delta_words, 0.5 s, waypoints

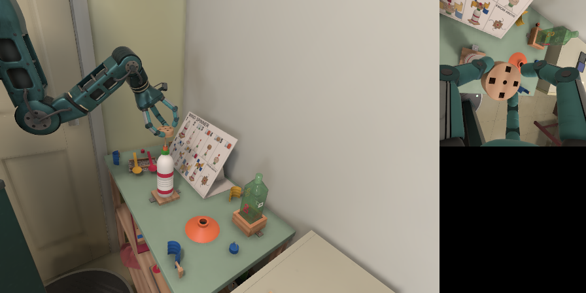R -150 280 704, 59 81 -1, 40 -30 -87, 50, tips 0 -38 152, 19 11 148, -35 20 152. Base. Camera 587, 5 43 90, 99 -11 0

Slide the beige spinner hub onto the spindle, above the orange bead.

R down 4 tipaway 0 close 13t500510498i502501501m513494497 B500500500
